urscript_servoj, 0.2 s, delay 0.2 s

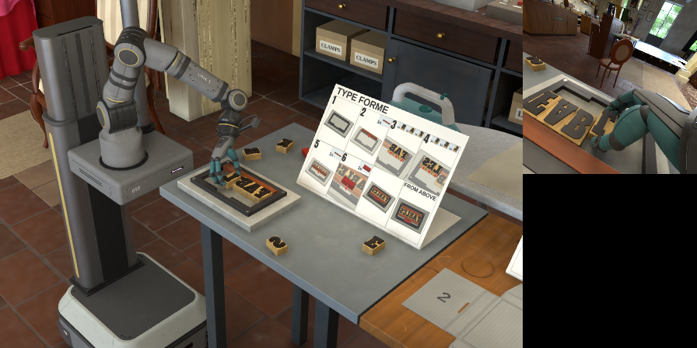R joints 12 21 50 115 -62 75 167, 454 85 51, 43 0 -90, -1 -100 0, 45, tips 13 8 105, 18 66 105, 3 67 105. Torso joints 480. Base. Camera 1615 -942 1044, -60 59 -53, 70 71 0
servoj([0.2118, 0.3609, 0.8652, 2.0115, -1.0907, 1.3070, 2.9182])
rq_move(112)
set_thumb([0.013, 0.008, 0.105])
set_index([0.018, 0.066, 0.105])
set_middle([0.003, 0.067, 0.105])
set_torso([0.480])
set_base([0.000, 0.000, 0.0000])

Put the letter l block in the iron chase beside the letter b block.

servoj([0.2000, 0.3931, 0.8490, 2.0086, -1.1110, 1.2974, 2.9372])
rq_move(159)
set_thumb([0.014, 0.023, 0.103])
set_index([0.018, 0.056, 0.104])
set_middle([0.003, 0.062, 0.104])
